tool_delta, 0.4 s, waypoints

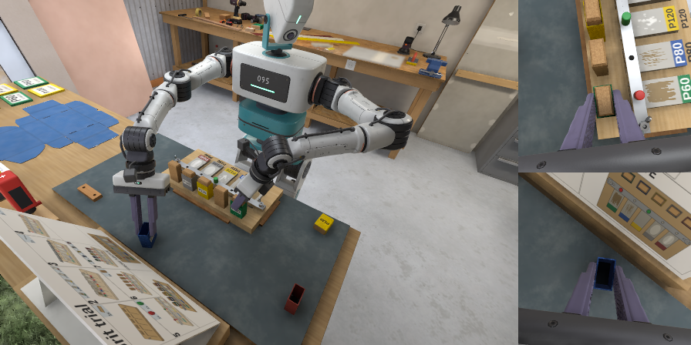R -269 600 417, -1 93 -37, -100 0 2, 27. L -15 571 513, -32 92 21, 53 0 85, 27. Base. Camera 1512, 5 65 76, 100 -8 0

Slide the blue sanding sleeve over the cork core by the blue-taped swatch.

R499500501500501501497 L499500502500500499510 B500500500
